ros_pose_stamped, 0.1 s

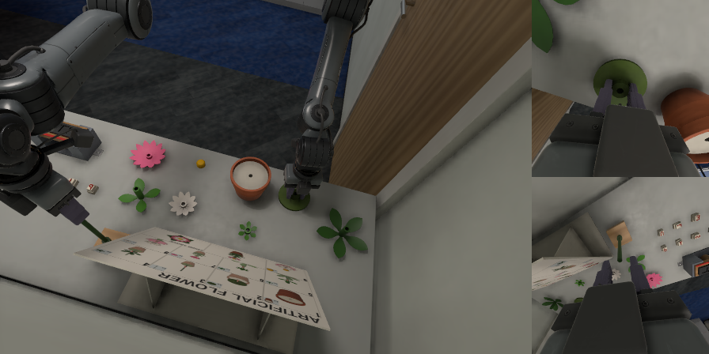R 441 -329 237, 0 0 -100, -55 -84 0, 34. L 299 153 24, 0 0 -100, -5 -100 0, 30. Base. Camera 671 -39 731, -52 13 -85, 7 99 11
right_pose: {position: {x: 0.4413, y: -0.3288, z: 0.2370}, orientation: {x: 0.958, y: -0.285, z: 0.001, w: 0.001}}
right_gripper: {position: 0.0342}
left_pose: {position: {x: 0.2988, y: 0.1533, z: 0.0238}, orientation: {x: -1.000, y: 0.027, z: 0.001, w: 0.001}}
left_gripper: {position: 0.0298}
base: {forward: 0.0000, left: 0.0000, turn_left: 0.000}

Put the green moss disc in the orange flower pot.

right_pose: {position: {x: 0.4412, y: -0.3287, z: 0.2370}, orientation: {x: 0.958, y: -0.285, z: 0.001, w: 0.001}}
left_pose: {position: {x: 0.2991, y: 0.1528, z: 0.0445}, orientation: {x: -1.000, y: 0.027, z: 0.001, w: 0.002}}
left_gripper: {position: 0.0000}
base: {forward: -0.0002, left: -0.0001, turn_left: 0.000}
